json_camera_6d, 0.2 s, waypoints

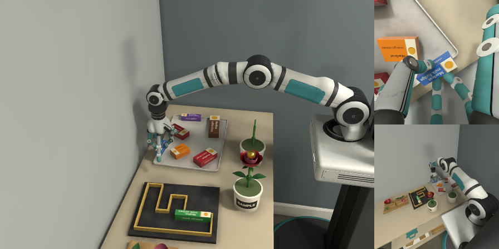R -116 90 1494, 3 82 57, -95 -16 27, 25, tips 0 -20 147, 107 -35 135, 12 17 147, -12 17 147, -101 -32 139. Base. Camera 1001, -3 -82 -57
{"arm": {"position": [-0.116, 0.090, 1.494], "rotation": [-0.313, 0.544, -0.779, -0.949, -0.158, 0.272], "gripper": 0.025, "thumb": [0.000, -0.020, 0.147], "index": [0.107, -0.035, 0.135], "middle": [0.012, 0.017, 0.147], "ring": [-0.012, 0.017, 0.147], "little": [-0.101, -0.032, 0.139]}, "base": [0.000, 0.000, 0.000]}

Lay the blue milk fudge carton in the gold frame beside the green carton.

{"arm": {"position": [-0.116, 0.078, 1.483], "rotation": [-0.313, 0.536, -0.784, -0.948, -0.224, 0.225], "gripper": 0.010, "thumb": [0.000, -0.016, 0.144], "index": [0.107, -0.034, 0.135], "middle": [0.010, 0.013, 0.146], "ring": [-0.010, 0.013, 0.145], "little": [-0.101, -0.032, 0.139]}, "base": [0.000, 0.000, 0.000]}
